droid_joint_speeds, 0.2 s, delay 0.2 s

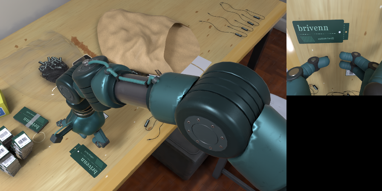R joints -50 58 65 0 56 5, 488 565 35, 1 1 -100, 71 70 2, 18, tips 0 -19 129, 35 102 129, 12 18 131, -12 18 131, -35 103 129. Camera 29 446 799, 62 -4 -78, -6 -100 0

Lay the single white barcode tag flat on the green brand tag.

[0.16, 0.40, -0.83, 0.07, 0.47, -0.27, 0.67, 0.000, 0.000, 0.000, 0.000, 0.000, 0.000, 0.000, 0.000, 0.000, 0.000, 0.000, 0.000, 0.000, 0.000, 0.000]
